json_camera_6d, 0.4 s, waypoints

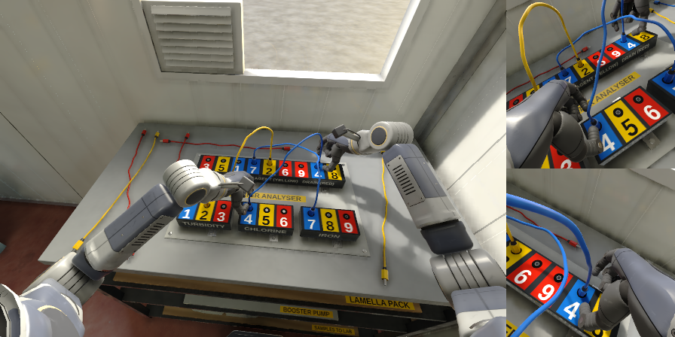R 218 -22 723, -34 66 67, -7 -73 68, 30, tips 14 16 114, 15 81 116, 7 42 72, -10 40 64, -22 39 57. L -11 93 615, 33 71 63, -27 70 -66, 14, tips 17 -26 107, 17 -68 107, 6 -44 73, -10 -41 62, -22 -40 57. Base. Camera 1386, 0 -68 -73
{"right": {"position": [0.218, -0.022, 0.723], "rotation": [-0.937, -0.182, -0.296, -0.073, -0.730, 0.680], "gripper": 0.030, "thumb": [0.014, 0.016, 0.114], "index": [0.015, 0.081, 0.116], "middle": [0.007, 0.042, 0.072], "ring": [-0.010, 0.040, 0.064], "little": [-0.022, 0.039, 0.057]}, "left": {"position": [-0.011, 0.093, 0.615], "rotation": [0.906, -0.047, -0.420, -0.268, 0.705, -0.657], "gripper": 0.014, "thumb": [0.017, -0.026, 0.107], "index": [0.017, -0.068, 0.107], "middle": [0.006, -0.044, 0.073], "ring": [-0.010, -0.041, 0.062], "little": [-0.022, -0.040, 0.057]}, "base": [0.000, 0.000, 0.000]}

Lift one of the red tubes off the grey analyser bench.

{"right": {"position": [0.239, -0.066, 0.678], "rotation": [-0.937, -0.181, -0.297, -0.074, -0.731, 0.679], "gripper": 0.039, "thumb": [0.014, 0.010, 0.115], "index": [0.015, 0.084, 0.116], "middle": [0.006, 0.043, 0.074], "ring": [-0.010, 0.040, 0.066], "little": [-0.021, 0.040, 0.059]}, "left": {"position": [-0.063, -0.022, 0.520], "rotation": [0.892, 0.020, -0.452, -0.337, 0.696, -0.634], "gripper": 0.018, "thumb": [0.017, -0.023, 0.106], "index": [0.017, -0.070, 0.108], "middle": [0.006, -0.043, 0.075], "ring": [-0.010, -0.040, 0.066], "little": [-0.021, -0.039, 0.059]}, "base": [0.000, 0.000, 0.000]}
